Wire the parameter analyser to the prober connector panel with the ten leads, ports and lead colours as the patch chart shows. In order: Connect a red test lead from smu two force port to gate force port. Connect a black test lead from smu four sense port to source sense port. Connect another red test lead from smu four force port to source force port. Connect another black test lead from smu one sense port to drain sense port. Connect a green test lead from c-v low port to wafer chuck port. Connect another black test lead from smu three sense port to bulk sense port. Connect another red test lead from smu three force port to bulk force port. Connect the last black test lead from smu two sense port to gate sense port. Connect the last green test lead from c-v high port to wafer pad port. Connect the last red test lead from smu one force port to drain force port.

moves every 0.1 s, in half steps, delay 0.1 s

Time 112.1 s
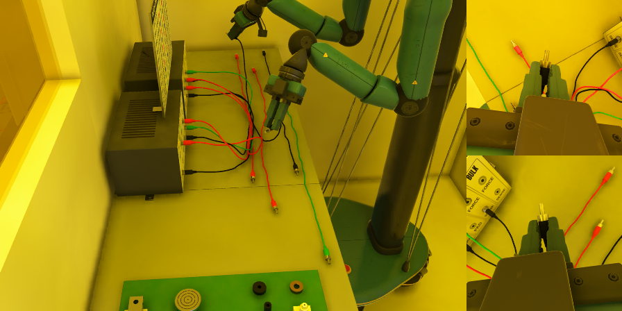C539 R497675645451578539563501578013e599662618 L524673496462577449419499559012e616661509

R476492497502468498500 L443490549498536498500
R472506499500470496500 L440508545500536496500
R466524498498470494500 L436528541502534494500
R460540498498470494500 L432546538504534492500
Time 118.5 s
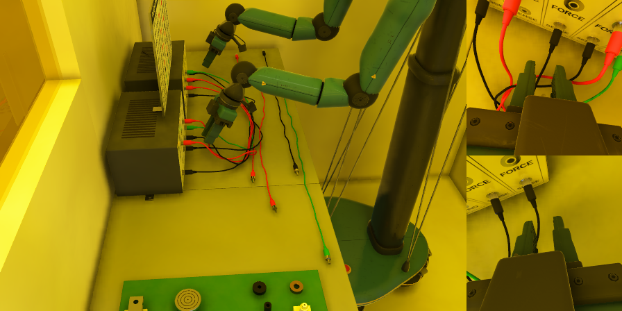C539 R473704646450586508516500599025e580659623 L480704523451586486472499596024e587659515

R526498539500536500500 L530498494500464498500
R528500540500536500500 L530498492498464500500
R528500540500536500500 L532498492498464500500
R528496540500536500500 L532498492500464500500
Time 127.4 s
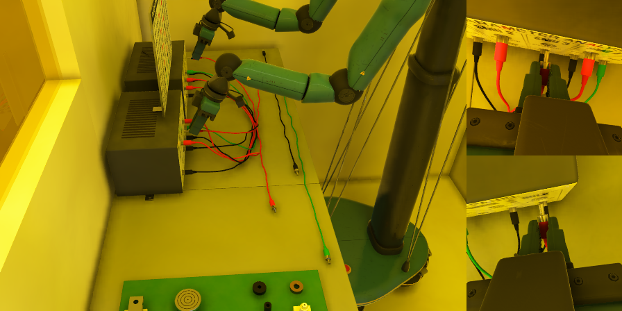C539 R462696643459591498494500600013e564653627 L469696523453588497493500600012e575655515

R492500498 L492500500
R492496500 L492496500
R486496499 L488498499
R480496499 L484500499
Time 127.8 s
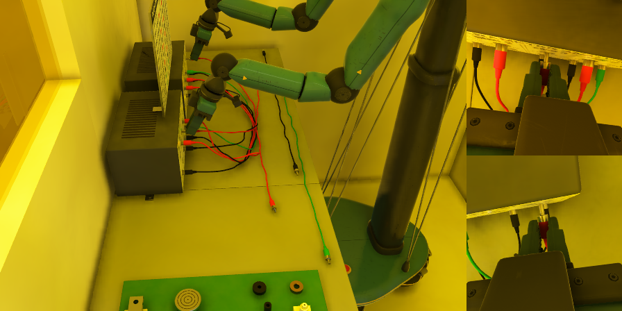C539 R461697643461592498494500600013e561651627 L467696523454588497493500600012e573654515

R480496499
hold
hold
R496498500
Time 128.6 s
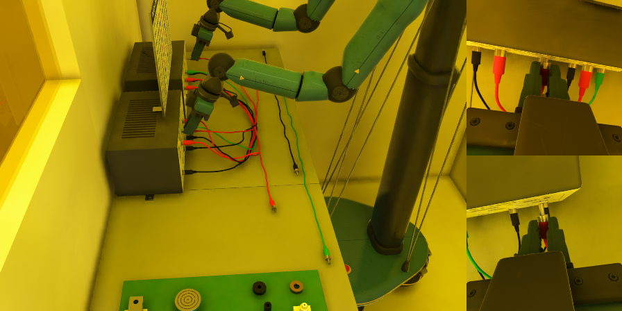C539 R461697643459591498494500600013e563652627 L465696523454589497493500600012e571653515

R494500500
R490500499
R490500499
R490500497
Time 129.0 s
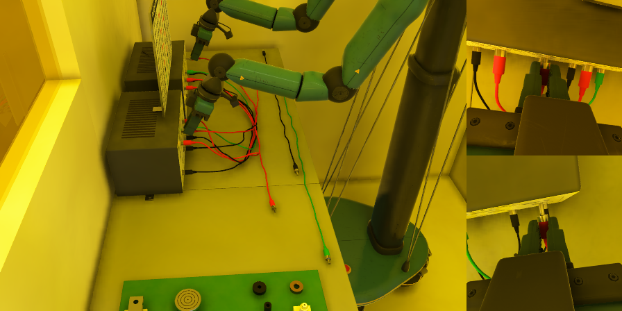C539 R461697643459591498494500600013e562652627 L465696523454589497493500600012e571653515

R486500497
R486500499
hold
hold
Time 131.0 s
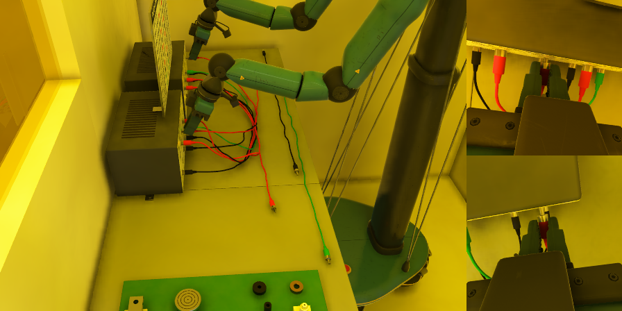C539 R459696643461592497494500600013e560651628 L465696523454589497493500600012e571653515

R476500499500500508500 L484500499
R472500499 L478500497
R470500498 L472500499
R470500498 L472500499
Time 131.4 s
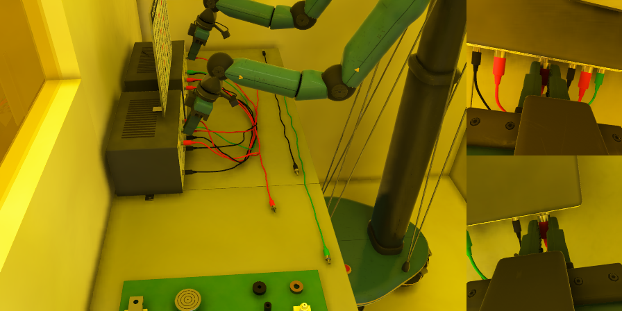C539 R458696643459591497494500600013e559650628 L465696523455589497493500600012e570653515

R478500499
R490500499 L492500500
R502500500 L504500500
R504500500 L506500500
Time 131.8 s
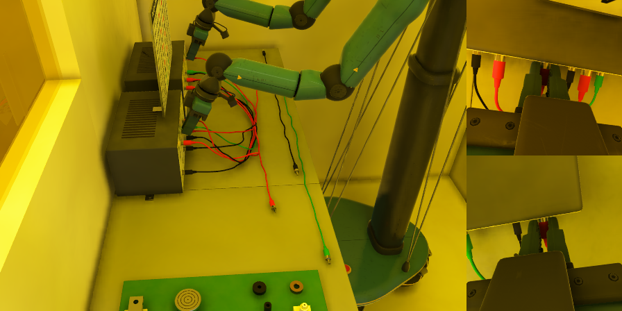C539 R457696643459591497494500600013e558650628 L464696523454589497493500600012e569652515

R504498500
hold
hold
R500498498500500500512 L500500498500500498512
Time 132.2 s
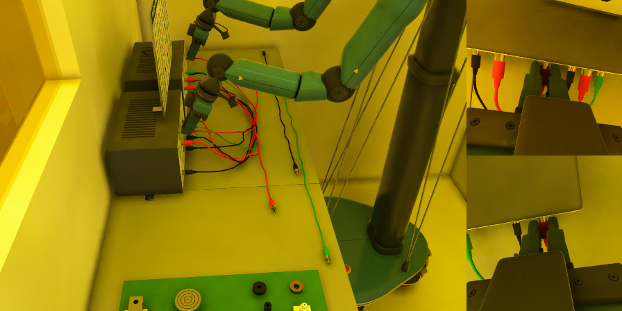C539 R457696643458591497494500600013e560651627 L464696523453588497493500600012e571653515

R498498498 L498500498
hold
R498498500 L498500500
hold
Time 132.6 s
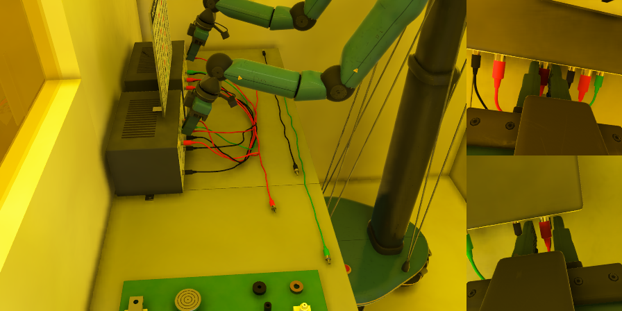C539 R457696643458591497494500600025e560651627 L464696523454589497493500600022e570653515

hold
hold
hold
R508490500 L508490500
R520478501500500502500 L520478501
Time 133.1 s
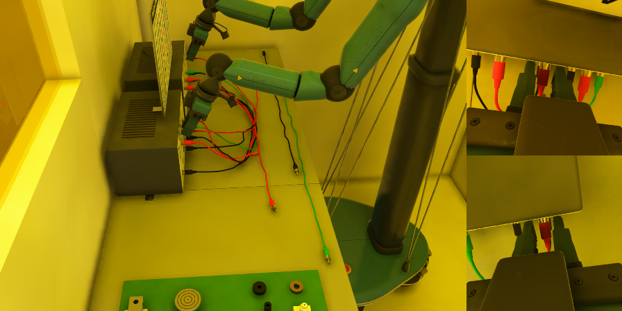C539 R457696643458591497494500600025e559651628 L464696523454589497493500600024e570653515

R538470502500500506500 L540470502500500502500
R556466503500500508500 L558466503500500506500
R570470504499500510500 L574470504500500506500
R578478504499500510500 L578476504498500504500
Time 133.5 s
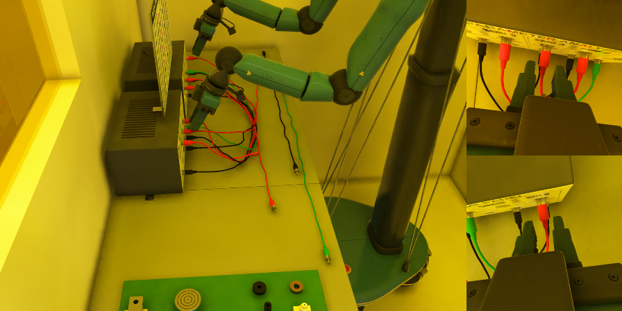C539 R464690643454589497494500600025e568655627 L472691523452588497493500600024e578656515

R568488504500500506500 L568486504
R552496503 L552494505500500500500
R526500503 L528500501
hold
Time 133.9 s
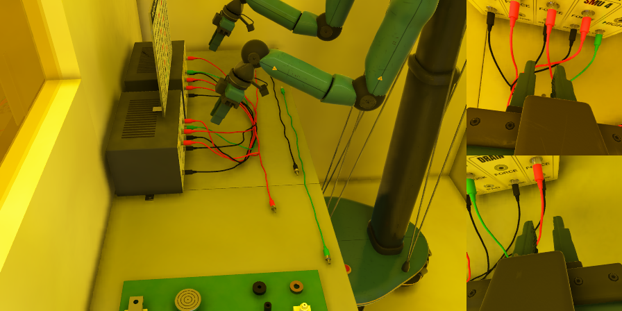C539 R480687644450586497494500600025e582659624 L487687524450587497493500600024e591660514

R498502500 L498502500
hold
R502498500
R502488500e500490500 L502488500e502490500
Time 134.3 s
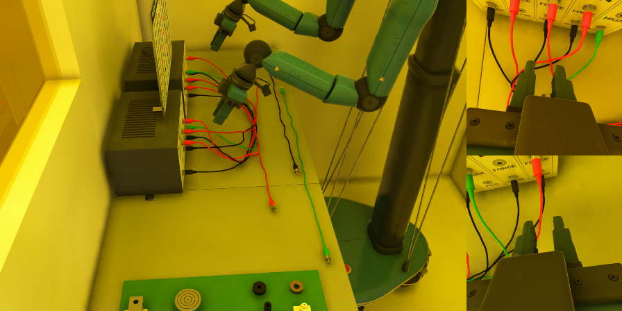C539 R480687644450587497494500600025e583659624 L488687524450587497493500600024e592660513

R500474500e500474500 L502474500e502474500
R500464500e500464500 L500464500e502464500
R500468500e502466500 L500468500e502466500
R500480500e502480500 L500480500e502478500
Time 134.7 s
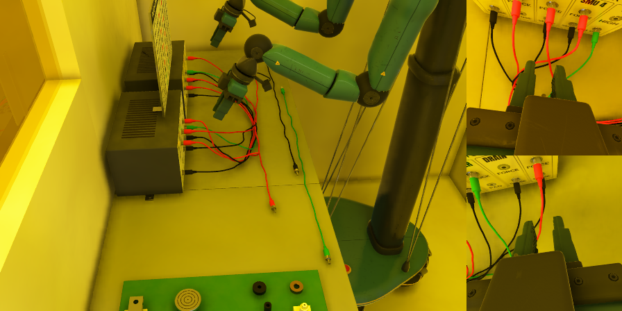C539 R480682644450587497494500600025e582655624 L488682524450587497493500600024e592655513

hold
hold
hold
hold
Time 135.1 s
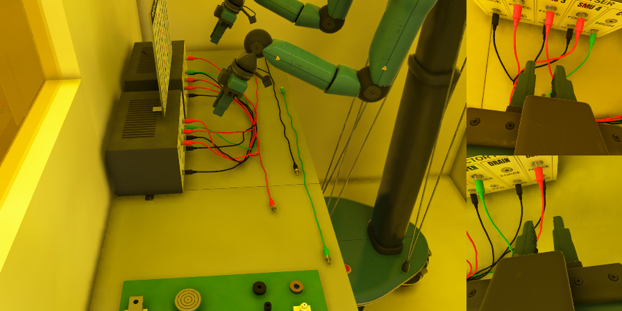C539 R480680644450587497494500600025e583652624 L488680524450587497493500600024e592652513

B501499500
B503495500
B506490499
B506489499
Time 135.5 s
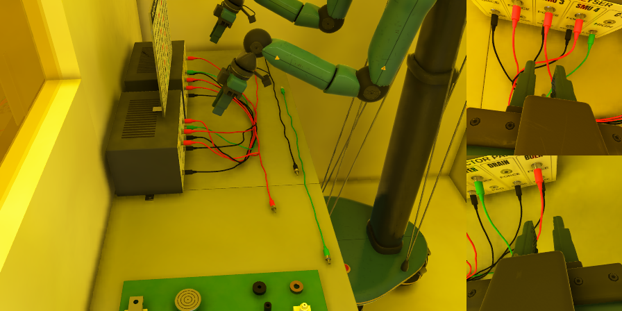C539 R480679645450587497494499600025e582652625 L487679525450587497493500600024e591653514

hold
hold
hold
hold
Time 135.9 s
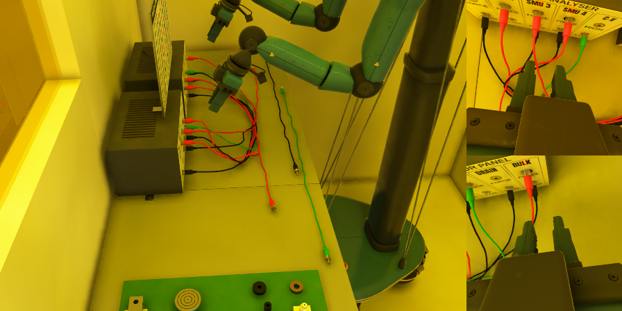C539 R477680649450587497494500600025e580652628 L485680529451587496494501600024e590653517

hold
hold
hold
hold
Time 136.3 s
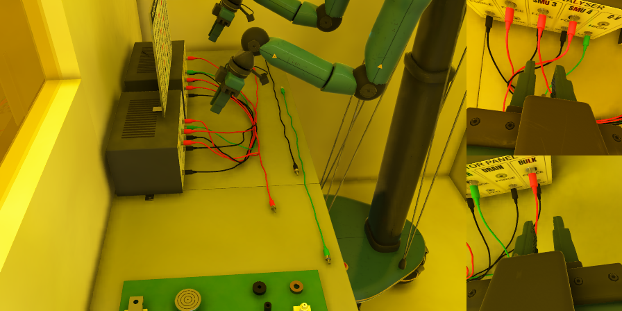C539 R478679647450587497494500600025e580652627 L486679527450587497494500600024e590653517

hold
hold
R514502507500510500500 L516504495500490500500
R525510519500520500500 L528510495500480500500
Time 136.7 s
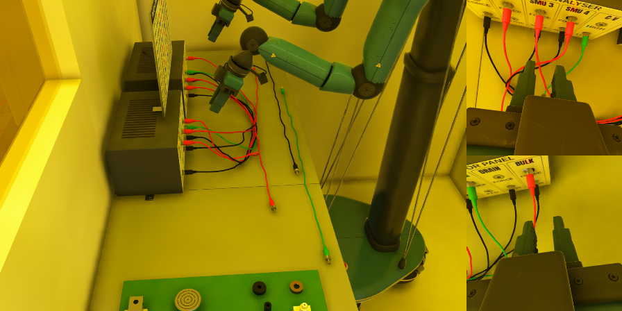C539 R478680648450587498495500600025e580652628 L486680528450587496492500600024e590653517

R534516532500526500500 L538514498500472500500
R542518538500532500500 L546518498500466500500
R544520540500536500500 L550520497500464500500
R544520538500536500500 L550520495500464500500
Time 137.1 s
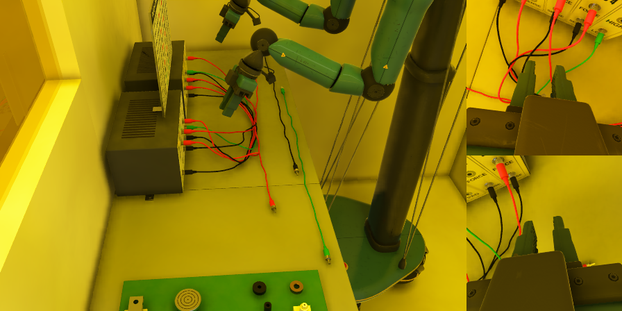C539 R486683655451587508517500599025e587653626 L495683527453587485470500595024e596653517

R544518536502536500500 L550520493500464500500
R544520536502536500500 L550520493500464500500
R546520538500536500500 L550520495500464500500
R546520538500536500500 L552520497500464500500
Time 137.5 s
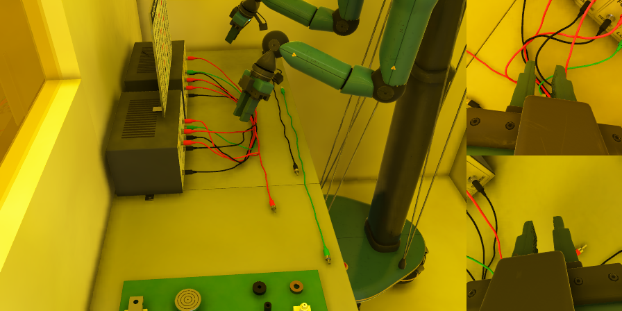C539 R496688664455587522544500590025e595654624 L506688526458587473445500583024e603654515

R546520538500536500500 L550520497500464500500
R546520538500536500500 L550520497500464498500
R546520538502536500500 L552520497500464498500
R546520536502536500500 L552520497500464500500
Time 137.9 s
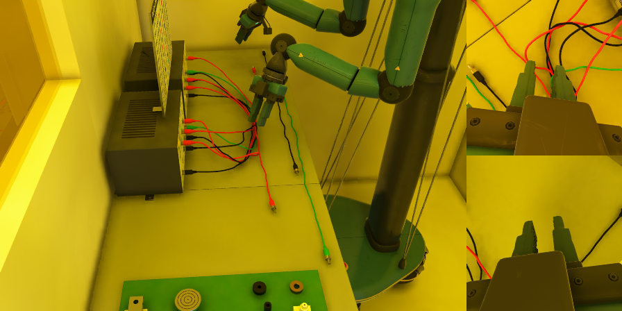C539 R505692672462587532564500577025e600654621 L516692525466587463426500567024e607654514

R546520536500536500500 L552520497500464500500
R548520536500534500500 L552520497500464498500
R546518536500534500500 L552520499500464498500
R546520536500536498500 L552520499500464500500
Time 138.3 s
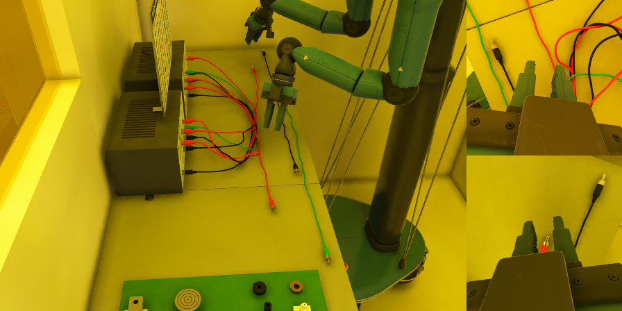C539 R516696680471586541583500556025e604654620 L528696524478587455410500544024e610654512

R548520536500536498500 L552522499500464500500
R546520536500536500500 L550522497500464498500
R544524538500536500500 L548520496500462498500
R540526540502534500500 L544520496500464500500
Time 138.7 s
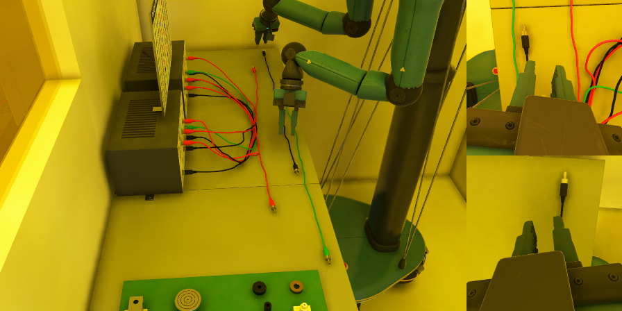C539 R528702689486587548596500528025e604654619 L541702524493587451401500514024e612654511

R530526538502530500500 L532518496500470500500
R516522531500522500500 L520514495500478500500
R507512518500512498500 L508508498500488500500
hold
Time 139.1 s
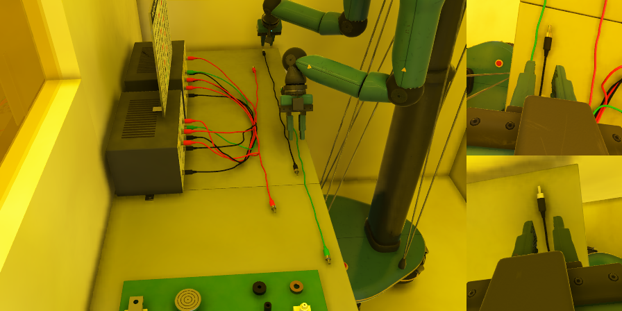C539 R533707697496587550600500508025e601654621 L547705523503587450400500493024e613654510

R500500500
hold
R500500502 L500502496
R497514510 L501514486
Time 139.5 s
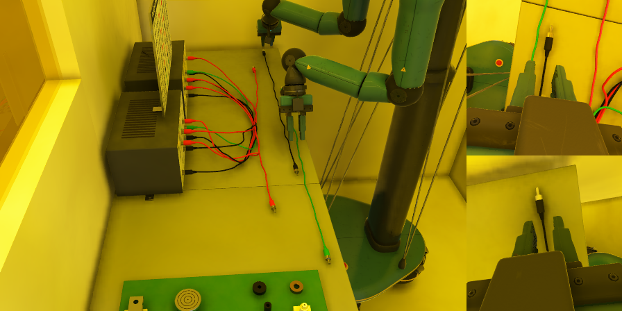C539 R533707697497586550600499508025e600654621 L547705523504587450400500492024e613654510

R493528520 L499530472
R490542530500498502500 L498544458500498500500
R490548534 L499552450
R495544526 L500550458
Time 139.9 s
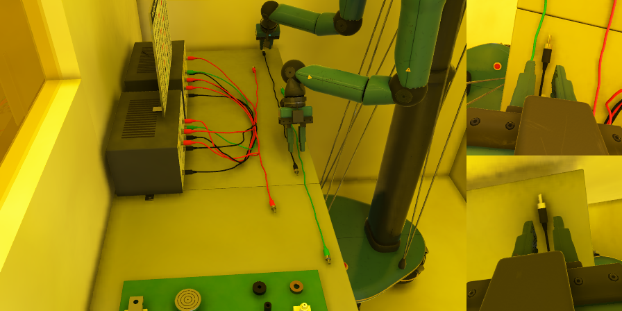C539 R532715702496586550600500508025e597654623 L547713515505587450400500491024e615654510

R497534516 L499542472
R499524510 L501532484
R500516506 L500520492
R500508502 L500510496
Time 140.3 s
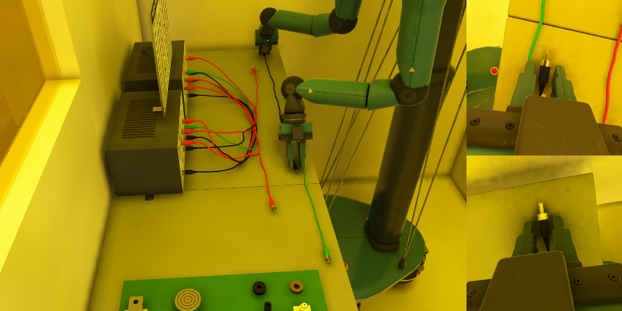C539 R531722706496586550600500508025e594654626 L547722510505587450400500491024e617653510

hold
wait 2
R500500500500500500482 L500504498500500500482
hold
hold
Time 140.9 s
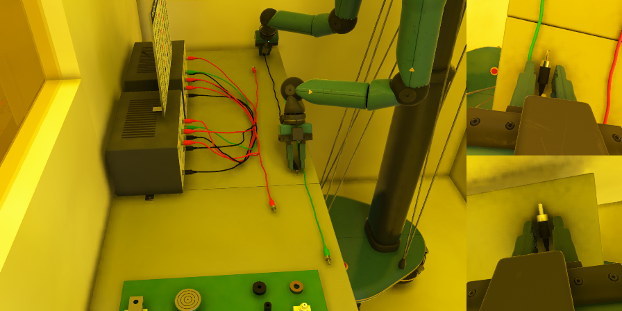C539 R531723706495586550600500508024e594654627 L547722510505587450400501491024e616653510

hold
hold
hold
hold
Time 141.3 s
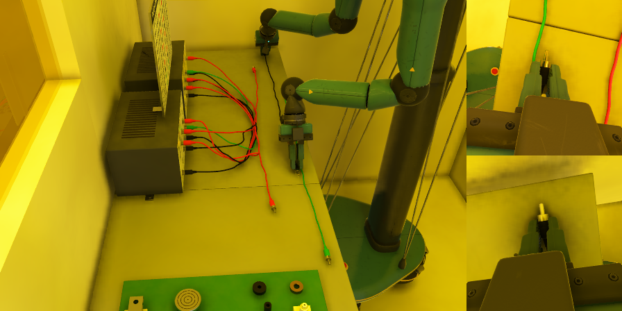C539 R531723706495586550600500508013e594654627 L547722510505586450400501491012e616653510

hold
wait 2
R498480492500490500500 L498488504500508502500
R499458484500480500500 L498468508500516502500
R498440468502474498500 L496448510500522502500
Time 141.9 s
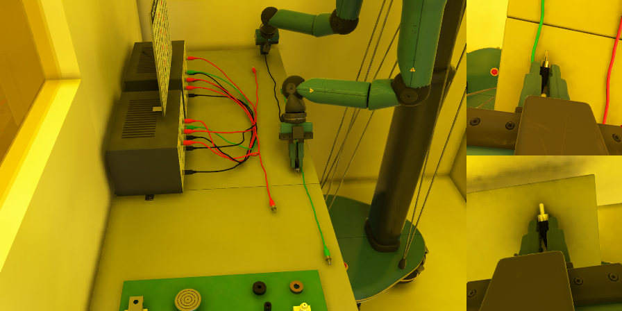C539 R531721705494586550599501512013e595654626 L547721510503586450400500494012e617653510

R493430450504472498500 L491436512500526502500
R485430435506472498500 L482430507498528504500
R480436425508474498500 L470428502496528508500
R476438421508476498500 L464428500496526510500
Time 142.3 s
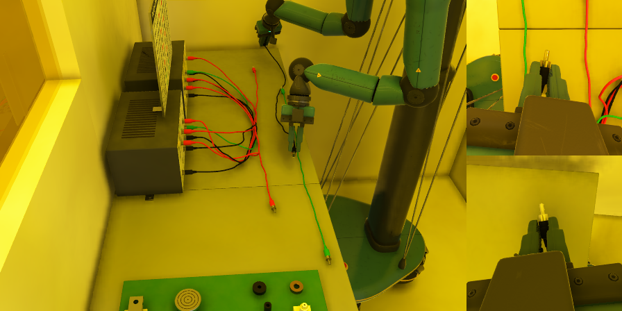C539 R529704693483585551594498534013e603654619 L543706512489586450401497516012e621653507

R476440421508476498500 L462428500496526510500
R476440421508476498500 L462428500496528510500
R478438421508476498500 L464428500496528510500
R478438421508476500500 L466428500497526510500
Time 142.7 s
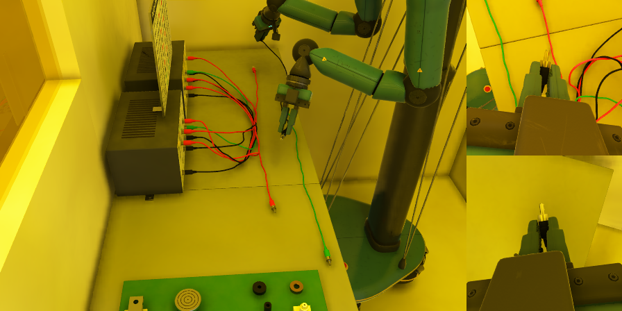C539 R523691675475581552586494551013e612653617 L535689512473583452407491536012e622652506

R478438419510476501500 L464426500497526510500
R476438419510476499500 L462428500496526510500
R476440421508476498500 L462430502495528512500
R474440421508476498500 L460438500497528510500
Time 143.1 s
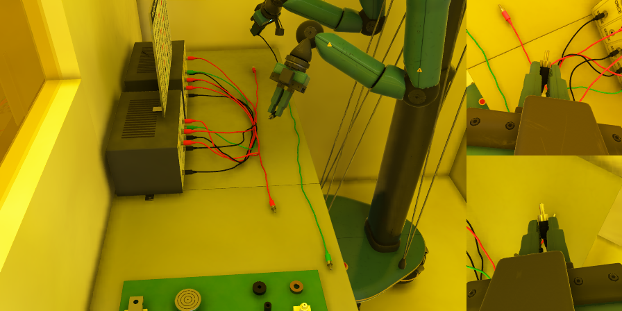C539 R519677657465577553575490565013e616653620 L527673513457579457418485555012e622653507

R474438419508476498500 L460450496501526510500
R474442415508476498500 L456462494504526508500
R472450412510476497500 L454474490506528508500
R464464410512476495500 L455488486510526508500
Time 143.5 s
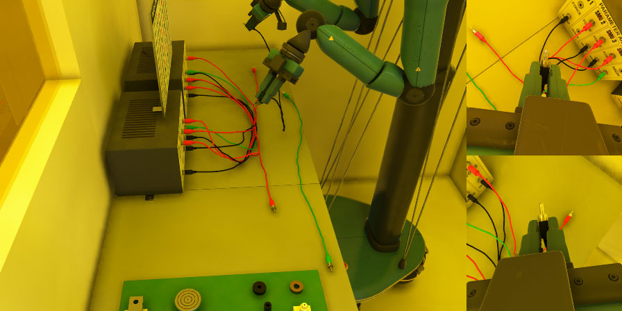C539 R513664639456574550562484577013e611653624 L518663512444577469432479571012e620653510

R459482406512476493500 L453502484512526507500
R457502406512478491500 L451518481514524505500
R454520412515480489500 L451532478516522505500
R452536417515482487500 L451542476518522503500
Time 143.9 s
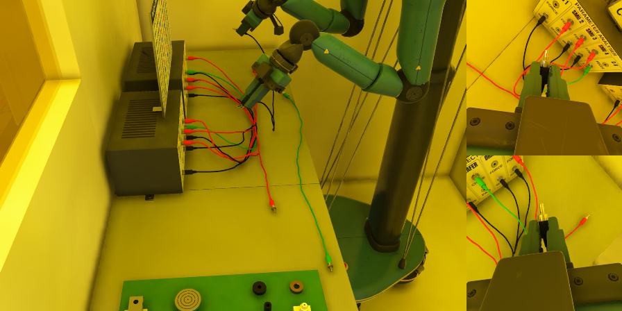C539 R505661618452572550546472584013e598654621 L507665508436576488448469580012e617653514

R454546422513484487500 L453548474520522503500
R456552424513484489500 L453552474520522503500
R456552426513486489500 L455552474520522501500
R454552426513486487500 L455552474520522501500
